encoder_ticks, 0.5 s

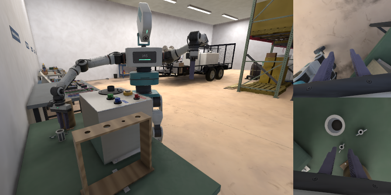R joints 73 63 -110 49 -72 59 0, 439 -607 62, 0 0 -100, -31 -95 0, 33. L joints 130 50 -122 97 -66 88 -69, 462 290 389, 0 0 -100, 95 -33 0, 47. Torso joints 397. Base. Camera 1362 -122 522, -95 10 -28, 11 99 -2
2880,2770,800,2610,1234,2720,2052,33,3529,2616,661,3154,1301,3047,1258,47,397,0,0,2048

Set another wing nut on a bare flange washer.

2816,2721,814,2537,1273,2690,2042,33,3529,2616,661,3154,1302,3047,1258,47,397,0,0,2048
